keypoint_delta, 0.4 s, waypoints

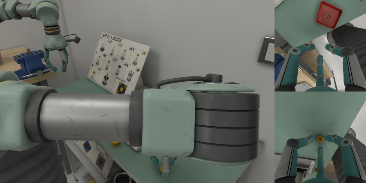R 72 529 440, 0 100 0, -90 -1 -44, 35, tips 0 -25 146, 22 12 146, -22 13 146. L -347 347 823, 0 100 -1, 70 0 -71, 34, tips 0 25 146, 21 -13 147, -22 -13 147. Base. Camera 566, -1 50 86, 100 3 0

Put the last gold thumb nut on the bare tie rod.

R500521500504501502496501498t500500500i500500500m500500500 L500500500t500500501i500500500m500500500 B500500500
